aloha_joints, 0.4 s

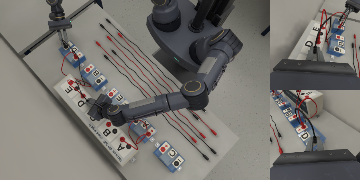R joints 63 57 45 65 -2 59 -97, 568 -426 84, 44 64 -63, 82 -57 0, 11. L joints 5 71 35 52 -6 45 -70, 682 -58 137, 20 -75 -63, -96 -26 0, 11. Torso joints 512. Base. Camera 690 268 1131, -20 -21 -96, -73 68 0
[0.086, 1.234, 0.607, 0.914, -0.105, 0.789, -1.222, 0.10, 1.096, 0.995, 0.787, 1.128, -0.031, 1.032, -1.687, 0.10, 0.512, 0.000, 0.000, 0.000]

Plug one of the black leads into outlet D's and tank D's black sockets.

[0.080, 1.230, 0.601, 0.910, -0.108, 0.796, -1.214, 0.00, 1.094, 0.990, 0.784, 1.131, -0.032, 1.031, -1.682, 0.00, 0.511, 0.000, 0.000, 0.000]
